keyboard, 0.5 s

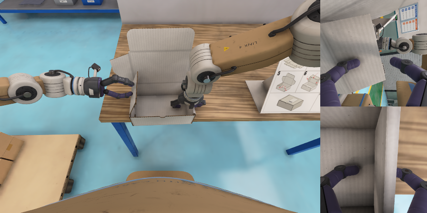R 117 533 338, 3 96 26, 100 -4 1, 49, tips 0 -33 130, 0 33 132. L -98 386 315, 97 21 8, 22 -96 -19, 54, tips 0 38 137, 0 -33 136. Base. Head 0 57. Camera 537, 0 84 54, 100 0 0

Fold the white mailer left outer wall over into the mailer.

R> z4 L> a14 f43 q1 j1 z7 index 0 -4 0
